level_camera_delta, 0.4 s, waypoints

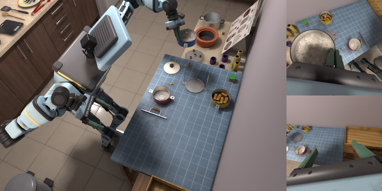R -259 924 536, 78 60 -17, -12 -12 -99, 110. L 139 1051 1155, 25 82 -52, -90 -1 -44, 4. Base. Camera 1376, -7 82 57, 100 9 0

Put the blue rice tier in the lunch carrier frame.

R500500501 L500499501500500499496 B515568500
